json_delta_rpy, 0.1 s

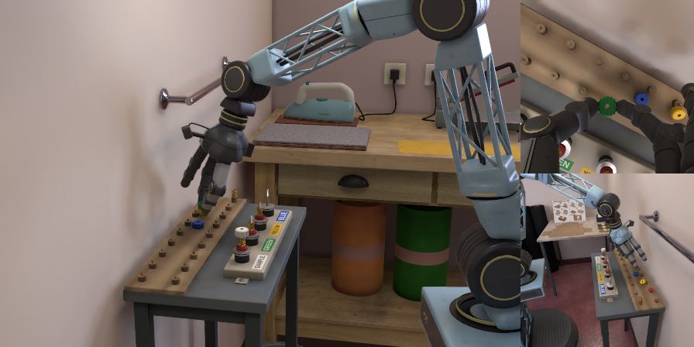R 642 -225 95, 33 5 -94, 26 -96 4, 22, tips 0 -24 175, 30 103 173, 0 22 178, -30 104 172. Camera 495 1294 607, 2 -96 -28, -100 -2 0

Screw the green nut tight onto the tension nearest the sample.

{"arm": {"position": {"x": -10.6, "y": 4.7, "z": 2.9}, "rotation": {"roll": 0.5, "pitch": 0.1, "yaw": 6.0}, "grip": 0.05, "index": {"index_x": 0.0, "index_y": -3.0, "index_z": 1.5}, "ring": {"ring_x": 0.0, "ring_y": -1.0, "ring_z": 0.3}}}
